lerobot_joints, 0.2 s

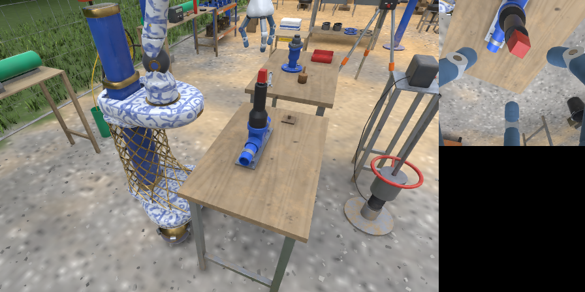R joints -29 8 -21 87 3 82 8, 473 75 1167, 6 1 -100, 100 0 6, 79, tips 0 -48 146, 42 24 147, -41 24 146. Torso joints 517. Base. Camera 712 -793 1433, -33 70 -64, 91 41 -2
{"j1.pos": -28.5, "j2.pos": 7.5, "j3.pos": -20.5, "j4.pos": 87.4, "j5.pos": 2.5, "j6.pos": 81.8, "j7.pos": 7.9, "grip.pos": 56, "thumb_x.pos": 0.0, "thumb_y.pos": -47.6, "thumb_z.pos": 146.2, "index_x.pos": 41.6, "index_y.pos": 23.9, "index_z.pos": 146.8, "middle_x.pos": -41.2, "middle_y.pos": 23.8, "middle_z.pos": 146.3, "t1.pos": 517.5, "forward.pos": 0.0, "left.pos": 0.0, "turn_left.pos": 0.0}

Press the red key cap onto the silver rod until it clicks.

{"done": true}
